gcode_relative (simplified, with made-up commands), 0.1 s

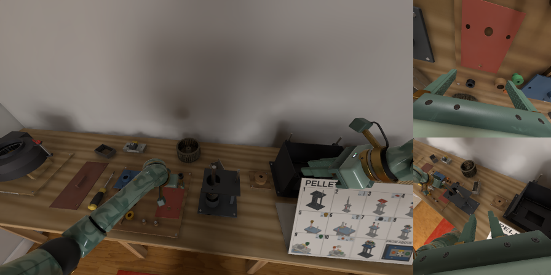R 413 -245 349, 46 45 -76, 70 -72 0, 27. L 483 216 60, 34 1 -94, -1 100 0, 110. Base. Camera 123 9 699, 73 8 -67, 11 -99 0

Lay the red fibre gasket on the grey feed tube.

T2 G91 G1 X-3.4 Y-1.9 Z-0.7 A0.0 B4.8 C-0.1 S110.0
